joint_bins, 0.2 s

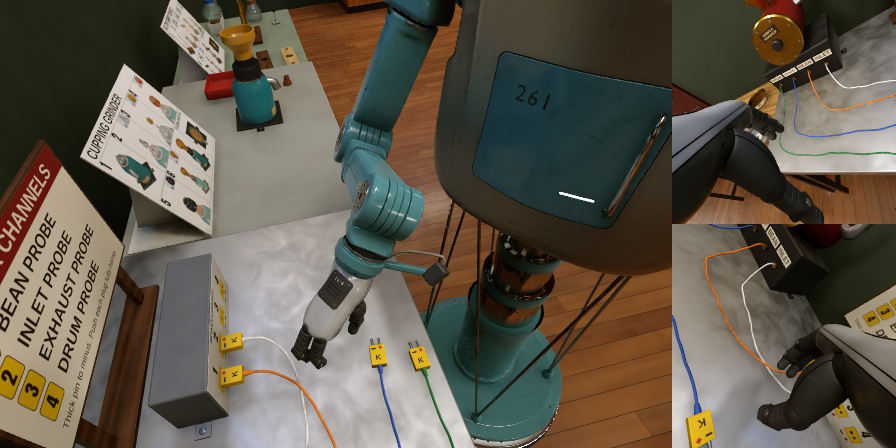R joints 23 15 -43 112 -6 -93 47, 445 -110 97, -1 -7 -100, 100 -9 0, 50, tips 15 14 124, 21 79 125, 4 79 125. L joints 35 41 -28 134 33 -104 47, 428 221 245, 0 0 -100, -100 0 0, 96, tips 15 12 123, 21 -106 124, 4 -106 125. Torso joints 377. Base. Camera 595 96 600, -46 -53 -72, -69 72 -9

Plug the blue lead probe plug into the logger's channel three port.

121 103 121 118 88 99 165 133 128 128 128 128 128 128 128 128 128 128 128 128 128 128 128 128 255 128 128 128 128 128 128 128 128 128 128 128 128 128
